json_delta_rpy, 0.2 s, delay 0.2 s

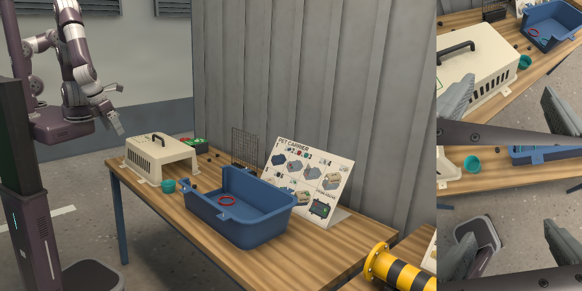R 41 -435 419, 33 -12 -94, -26 -97 3, 94. L 334 -36 340, 32 -76 -57, -90 -42 6, 94. Base. Camera -718 -1460 780, 77 55 -33, 58 -82 0

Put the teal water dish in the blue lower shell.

{"right": {"position": {"x": 34.6, "y": 6.6, "z": -28.4}, "rotation": {"roll": -0.1, "pitch": -2.9, "yaw": 4.4}}, "left": {"position": {"x": 0.2, "y": -0.4, "z": 0.6}}}
